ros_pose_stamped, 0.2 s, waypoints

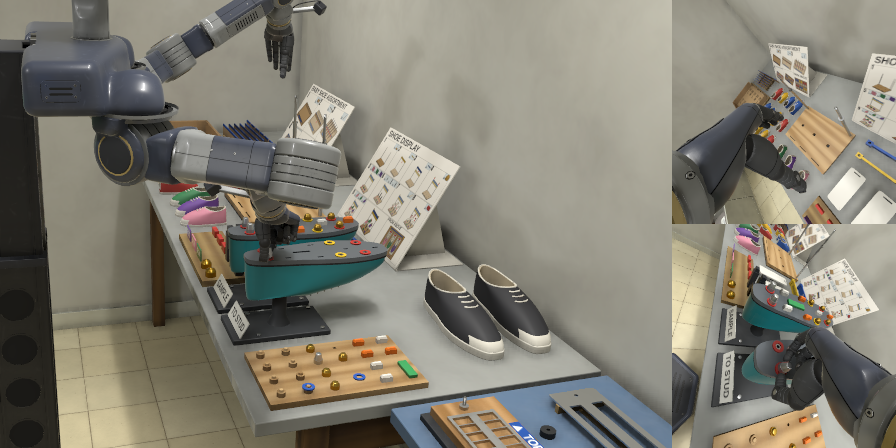R 350 -30 155, 2 4 -100, 49 87 4, 12, tips 17 28 108, 18 63 109, 7 45 62, -10 43 56, -22 42 51. L 539 559 429, -1 0 -100, -34 -94 0, 96, tips 15 12 123, 21 -106 124, 4 -106 125, -13 -107 122, -28 -104 102. Base. Camera -43 -1451 753, 33 88 -33, 94 -33 6
right_pose: {position: {x: 0.3503, y: -0.0299, z: 0.1546}, orientation: {x: 0.255, y: 0.967, z: 0.021, w: 0.007}}
right_gripper: {position: 0.0115}
right_thumb: {thumb_x: 0.0174, thumb_y: 0.0278, thumb_z: 0.1077}
right_index: {index_x: 0.0180, index_y: 0.0633, index_z: 0.1089}
right_middle: {middle_x: 0.0067, middle_y: 0.0453, middle_z: 0.0624}
right_ring: {ring_x: -0.0098, ring_y: 0.0429, ring_z: 0.0557}
right_little: {little_x: -0.0219, little_y: 0.0417, little_z: 0.0507}
left_pose: {position: {x: 0.5394, y: 0.5586, z: 0.4286}, orientation: {x: 0.985, y: -0.175, z: -0.003, w: 0.002}}
left_gripper: {position: 0.0960}
left_thumb: {thumb_x: 0.0151, thumb_y: 0.0120, thumb_z: 0.1231}
left_index: {index_x: 0.0211, index_y: -0.1057, index_z: 0.1242}
left_middle: {middle_x: 0.0040, middle_y: -0.1062, middle_z: 0.1253}
left_ring: {ring_x: -0.0125, ring_y: -0.1069, ring_z: 0.1215}
left_little: {little_x: -0.0281, little_y: -0.1044, little_z: 0.1022}
base: {forward: 0.0000, left: 0.0000, turn_left: 0.000}

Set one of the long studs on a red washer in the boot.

right_pose: {position: {x: 0.3499, y: -0.0300, z: 0.1546}, orientation: {x: 0.158, y: 0.987, z: 0.025, w: 0.003}}
right_gripper: {position: 0.0117}
right_thumb: {thumb_x: 0.0169, thumb_y: 0.0276, thumb_z: 0.1068}
right_index: {index_x: 0.0174, index_y: 0.0650, index_z: 0.1084}
right_middle: {middle_x: 0.0067, middle_y: 0.0437, middle_z: 0.0668}
right_ring: {ring_x: -0.0098, ring_y: 0.0414, ring_z: 0.0587}
right_little: {little_x: -0.0219, little_y: 0.0407, little_z: 0.0532}
left_pose: {position: {x: 0.5393, y: 0.5590, z: 0.4287}, orientation: {x: 0.984, y: -0.176, z: -0.002, w: 0.002}}
